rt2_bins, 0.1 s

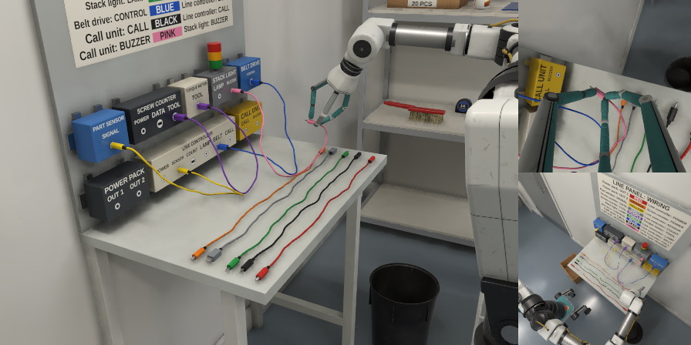R 657 -507 94, 53 -10 -84, -83 16 -54, 14, tips 0 -25 200, 8 3 198, -6 4 198. Base. Camera -56 759 584, 54 -73 -41, -81 -58 -4

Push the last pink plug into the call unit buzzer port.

0 145 129 124 128 131 139 255 128 128 128 128 128 128 128 128 128 128 128 128
